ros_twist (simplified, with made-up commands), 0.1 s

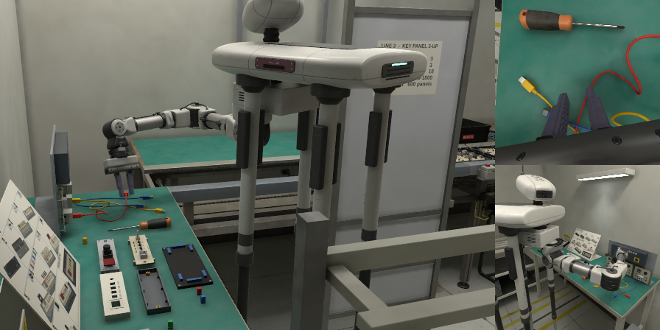R 544 300 83, -38 10 -92, 24 97 0, 25. Base. Camera -837 1259 677, 63 -72 -28, -75 -66 3

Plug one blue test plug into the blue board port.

twist: {linear: {x: 0.042, y: -0.125, z: -0.040}, angular: {x: 0.05, y: 0.00, z: 1.34}}
gripper: {position: 0.025}
cmd_vel: {linear: {x: 0.000, y: 0.000}, angular: {z: 0.00}}
